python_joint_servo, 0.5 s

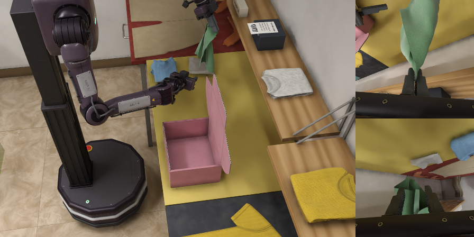R joints 2 19 -21 90 -38 -14 14, 521 -19 163, 52 71 -48, -80 60 1, 38. L joints 86 33 -83 84 -61 -7 98, 636 45 377, 39 -39 -83, 65 76 -4, 2. Torso joints 908. Base. Camera 287 -1337 1397, 8 66 -75, 99 -14 -1
right.servo_j([0.042, 0.334, -0.363, 1.579, -0.669, -0.253, 0.246])
right.gripper.move(0.038)
left.servo_j([1.506, 0.571, -1.452, 1.474, -1.061, -0.121, 1.716])
left.gripper.move(0.002)
torso.move(0.908)
base.move(0.000, 0.000, 0.000)

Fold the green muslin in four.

right.servo_j([0.187, 0.277, -0.400, 1.350, -0.730, -0.039, 0.157])
left.servo_j([1.506, 0.572, -1.451, 1.476, -1.062, -0.120, 1.716])
left.gripper.move(0.000)
